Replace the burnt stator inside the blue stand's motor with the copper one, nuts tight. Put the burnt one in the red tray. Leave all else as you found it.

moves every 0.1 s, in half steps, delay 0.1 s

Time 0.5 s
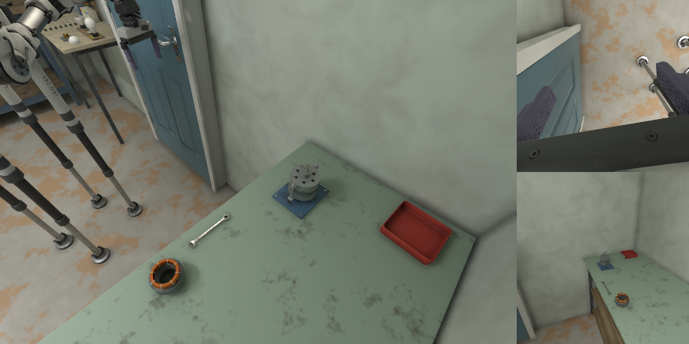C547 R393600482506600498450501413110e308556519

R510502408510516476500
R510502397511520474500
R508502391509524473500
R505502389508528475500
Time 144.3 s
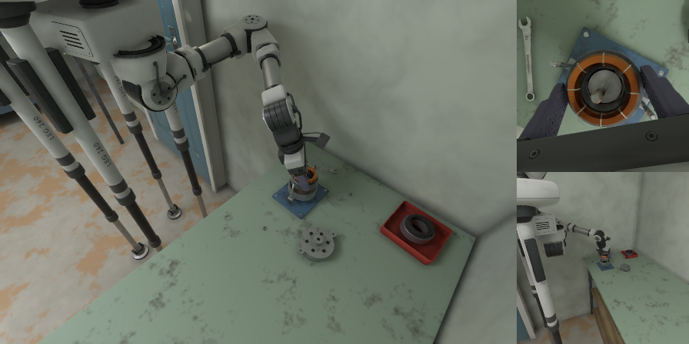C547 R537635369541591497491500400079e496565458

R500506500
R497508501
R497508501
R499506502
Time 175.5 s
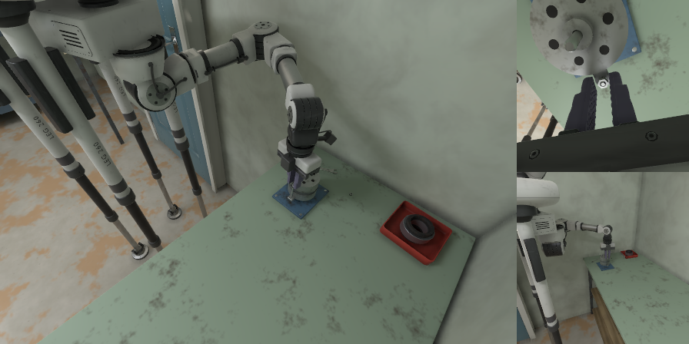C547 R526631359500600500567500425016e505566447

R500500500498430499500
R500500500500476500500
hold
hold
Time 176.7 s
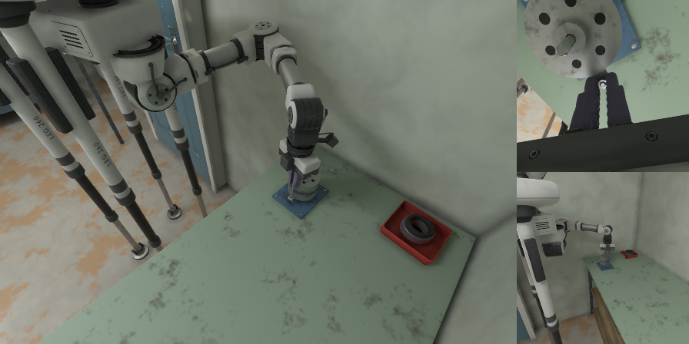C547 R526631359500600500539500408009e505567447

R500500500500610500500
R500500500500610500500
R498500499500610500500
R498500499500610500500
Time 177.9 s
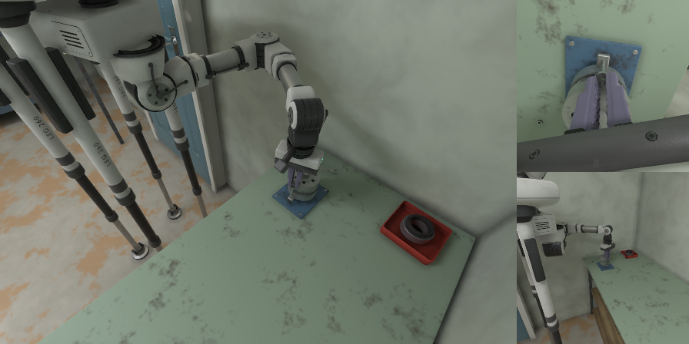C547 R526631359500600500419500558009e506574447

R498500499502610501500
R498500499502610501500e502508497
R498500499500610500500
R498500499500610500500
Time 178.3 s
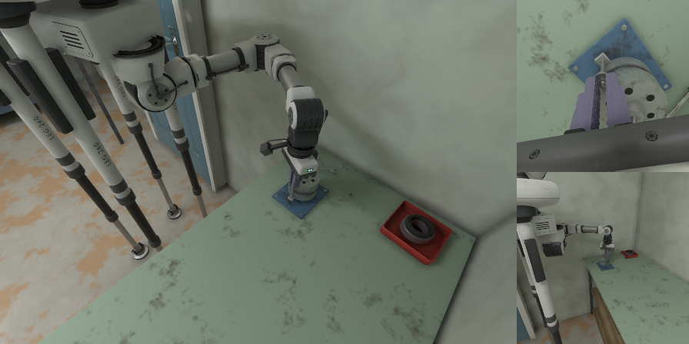C547 R526631359500600501478499597009e506575447

R498500499500610500500
R498500499502610501500
R498500499502610501500e502508497
R498500499500604500500
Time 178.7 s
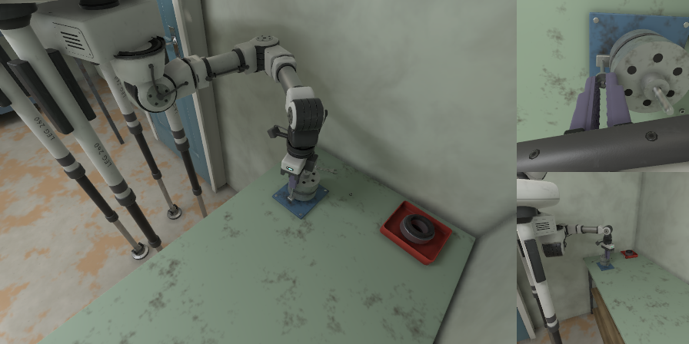C547 R526631359500600500557500582009e506576447

R498500499500564500500
R498500499500522500500
hold
R498500499500500500500
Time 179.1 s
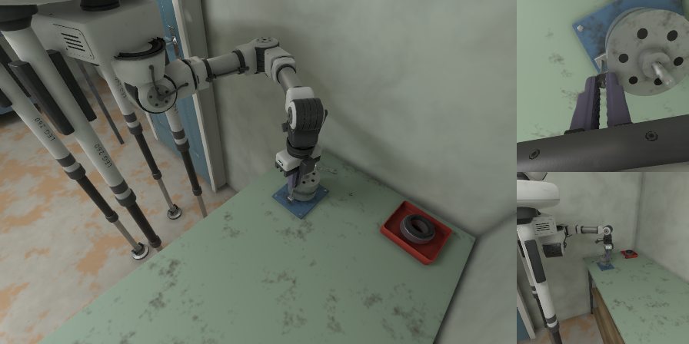C547 R526631359500600500584500554009e506577447

hold
R498500499500498500507
hold
R498500499500490500500
R498500499500448500500
R500500500500404500500
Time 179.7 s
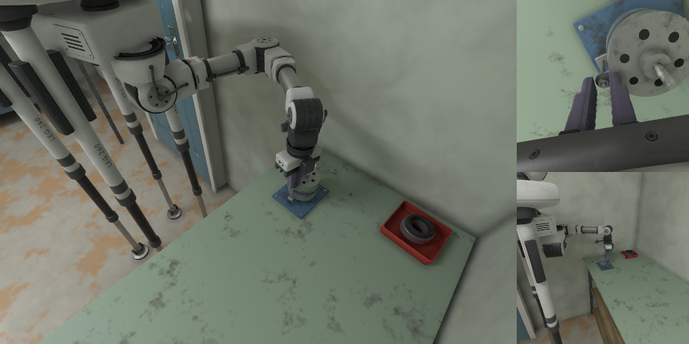C547 R526631359500600500580500560016e506577447

R500500500500384500500
R499500502500380500500
R499500502498380499500
R502500501498380499500
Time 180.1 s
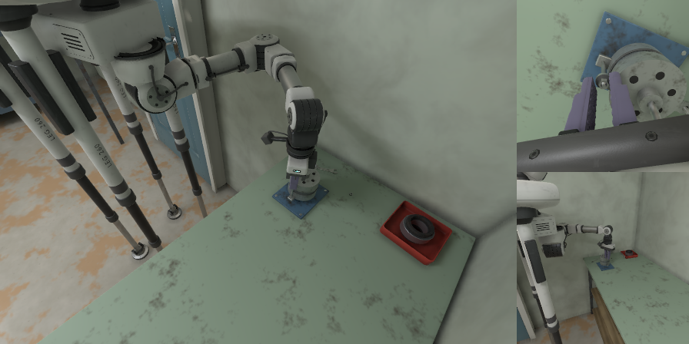C547 R525631359500600501495499600016e506574447

R502500501497380501500
R500500500497382501500
R500500500500382500500e500496500
R500500500500380500500
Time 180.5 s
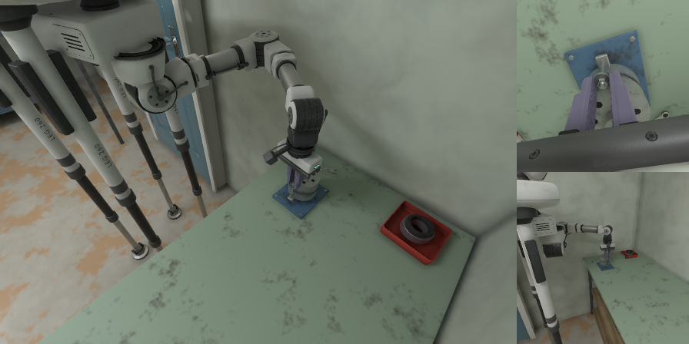C547 R526631359500600500426500567016e505572447

R501500498497380501500
R500500500497382501500
R500500500500382500500
R500500500500382500500
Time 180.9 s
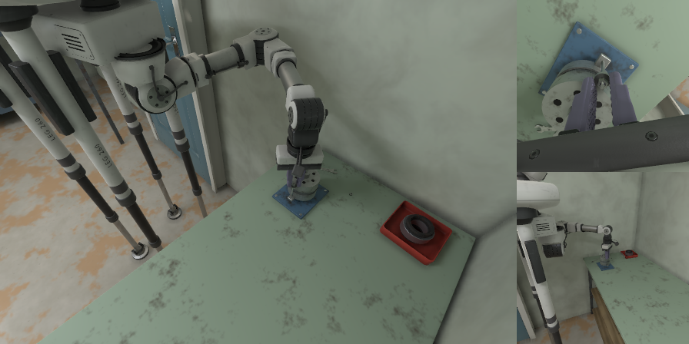C547 R526631359499600500404499473016e505570447

R500500500498380499500
R500500500498380499500
R500498500499382502500
R500498500499382502500e499488497
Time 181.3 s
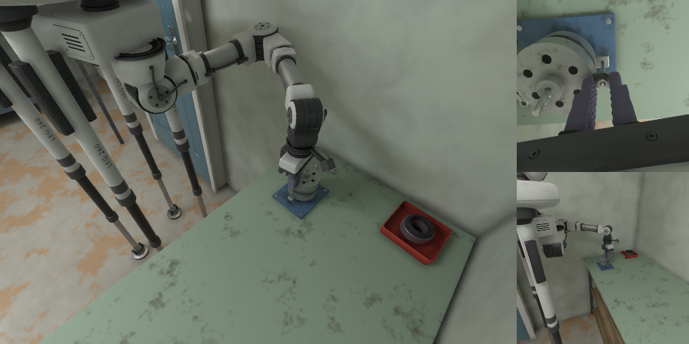C547 R526631359500600500461500408016e505566447

R500500500500380500500
R500502500498380499500
R500500500498382499500
R500498500500382500500
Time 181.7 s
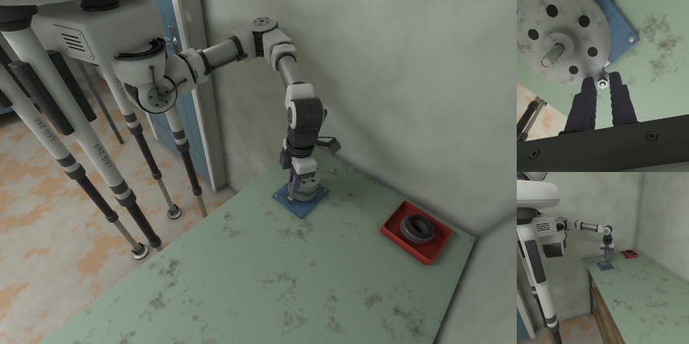C547 R526631359500600499538499408016e504564447

R500500500499380502500e499486497
R500500500498388499500
R500500500500430500500
R500500500500476500500
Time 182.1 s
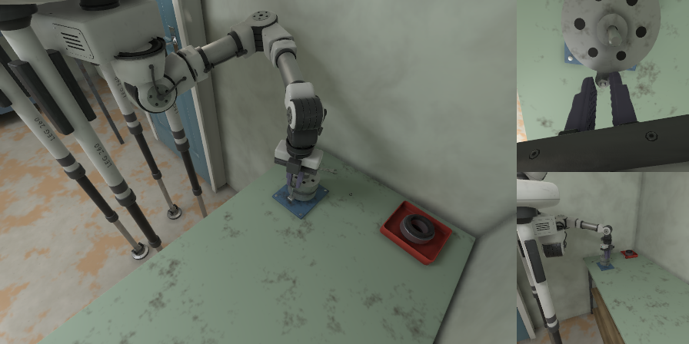C547 R525631359500600500595500468016e504559446

hold
hold
R500500500500502500492
R500500500500510500500
R500500500500552500500
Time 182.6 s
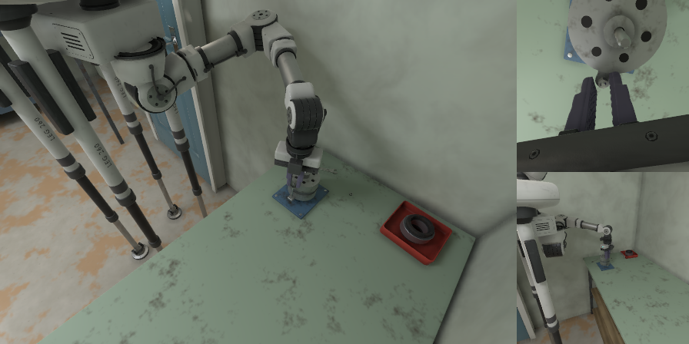C547 R526631359501600500595499469016e504559446

R500500500500596500500
R500500500502614501500e503522502
R500500500503618499500
R500500500501618498500
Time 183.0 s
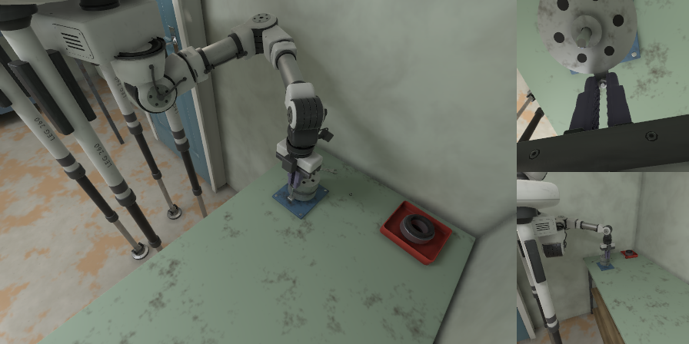C547 R526631359500600500562500421009e504562446

R500500500500618500497
R500500500500620500500e502526504
R500500500500620500500
R500500500502618501500
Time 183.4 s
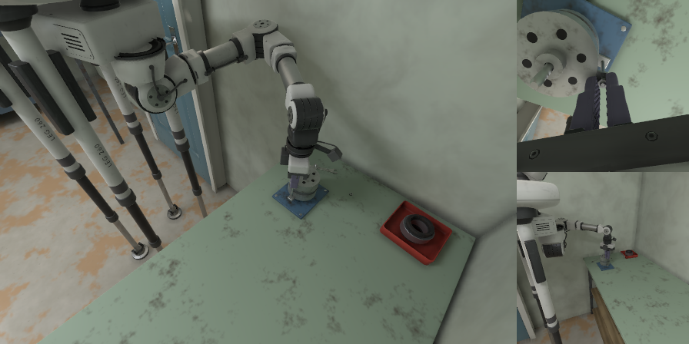C547 R526631359500600499466499406009e505568447

R500500500503618499500
R498500499501620498500
R498500499500620500500
R498500499500618500500e502520501
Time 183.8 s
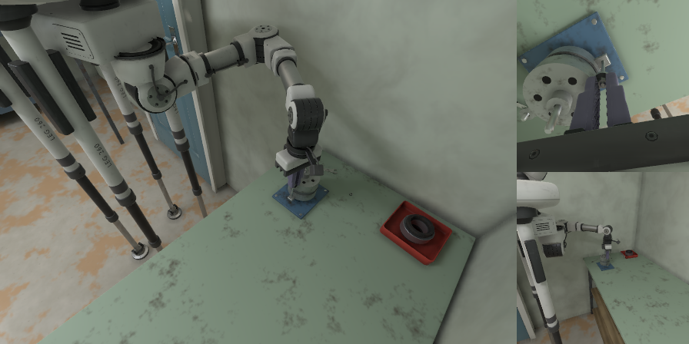C547 R526631359500600500409500458009e505569447

R498500499502618501500
R498502499502620501500
R498502499500620500500
R498502499500618500500
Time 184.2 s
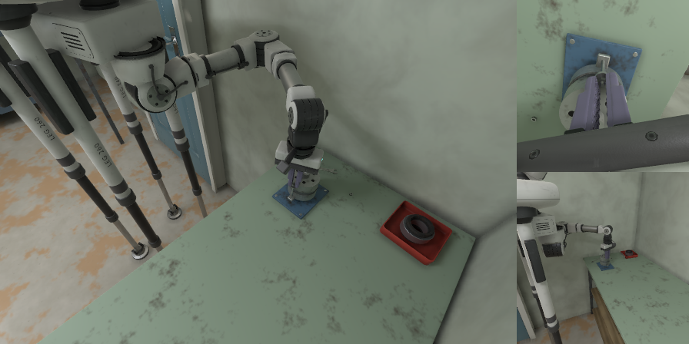C547 R526631359500600500410500544009e505572447

R498500499502618501500e502514501
R498500499502620501500
R498502499500620500500
R498502499500620500500
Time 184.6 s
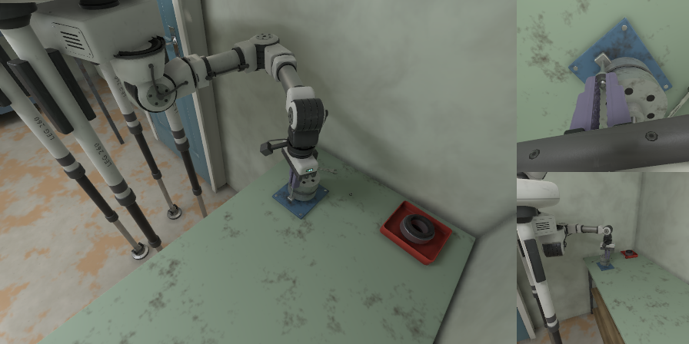C547 R526631359500600500479499598009e506575447

R498502499502618501500e501508498
R498502499502618501500
R498502499500612500500
R498502499501570498500
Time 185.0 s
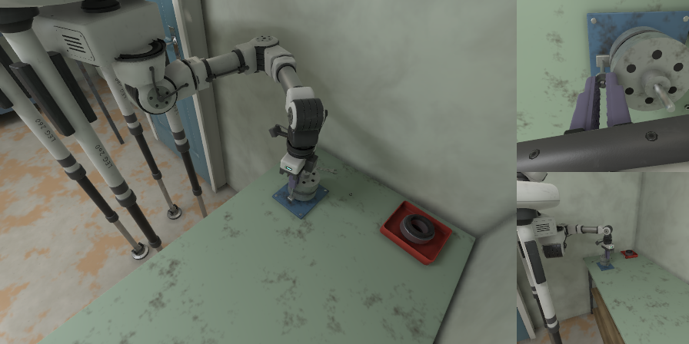C547 R526631359500600500563500578009e506576447

R498502499501524498500
hold
hold
R498502499499498502507
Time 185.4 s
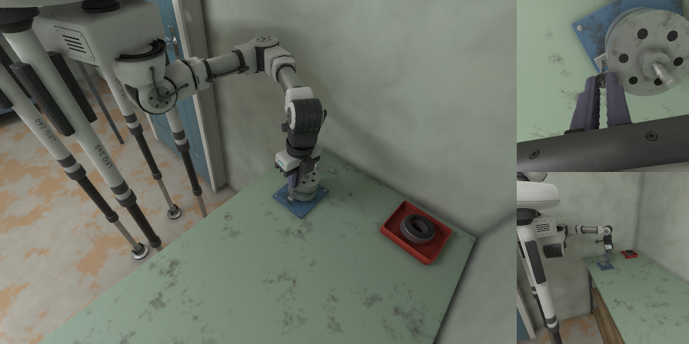C547 R526631359501600500584499554009e506576447

R498502499499490502500
R498500499500448500500
R498500499500404500500
R500500500499384502500e501498498
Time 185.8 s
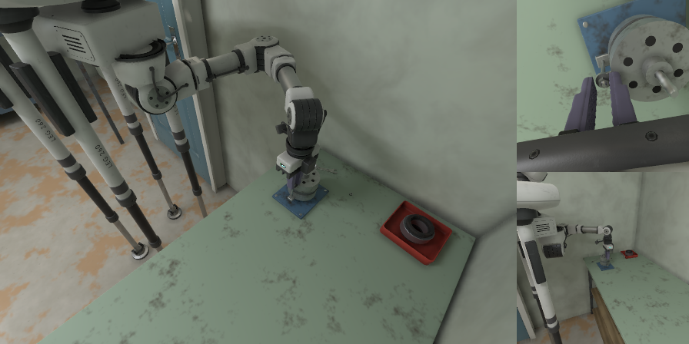C547 R526631359501600500567499574016e506576447

R501502503499380502500
R501502503498380499500
R500500500498380499500
R501498498500380500500
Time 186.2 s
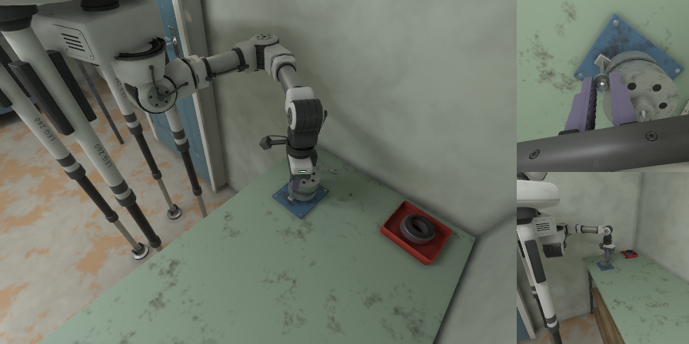C547 R526631359500600500483500599016e505575447

R500500500499382502500
R500500500497382501500
R500500500498380499500e498496503
R500500500500380500500
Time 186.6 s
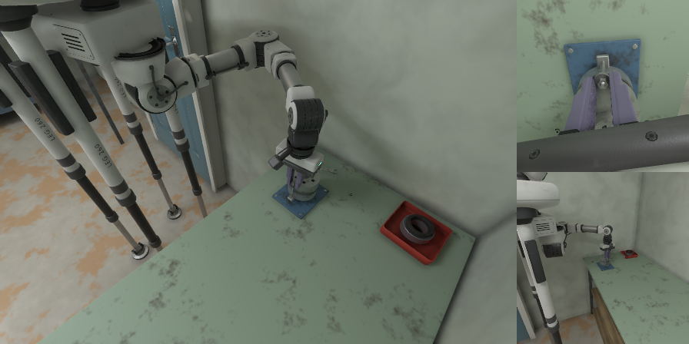C547 R526631359500600500412500548016e505572447

R498500499499382502500
R500500500498382499500
R500500500498380499500
R500500500500380500500
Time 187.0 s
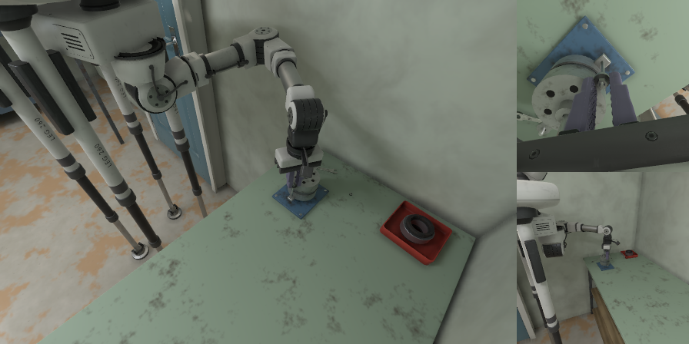C547 R525631359500600500413500451016e505570447

R500500500499382502500
R500500500498382499500
R500500500498380499500
R500500500500380500500e499490502
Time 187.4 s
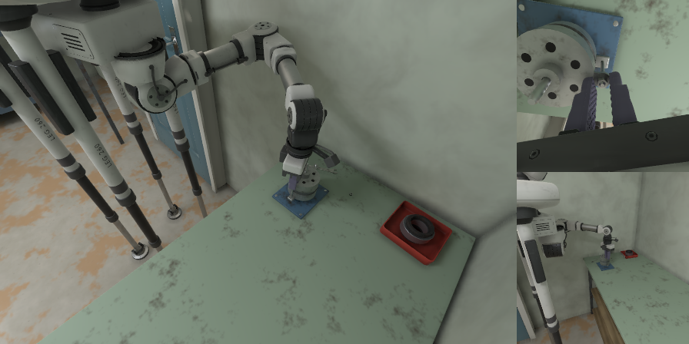C547 R525631359500600500473500404016e505567447

R502500501499382502500
R500500500497382501500
R500498500498380499500
R500498500500380500500
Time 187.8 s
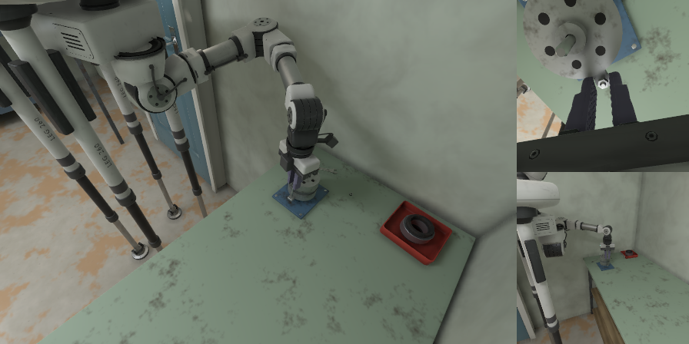C547 R525631359500600499558499419016e504564447

R500500500500390500500
R500500500500432500500
R500500500500476500500
hold
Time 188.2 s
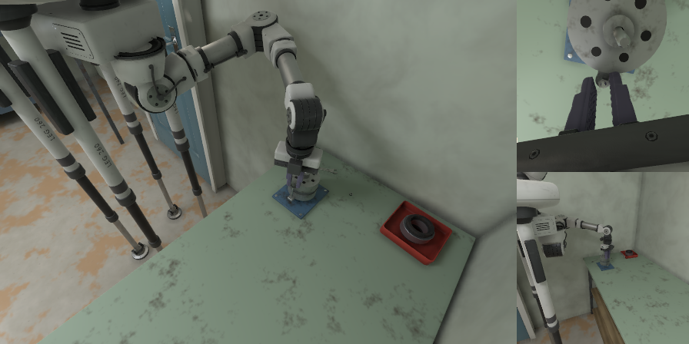C547 R525631359501600500595499470016e504560446

hold
R500500500500502500492
R500500500500510500500
R500500500500550500500
R500500500500594500500
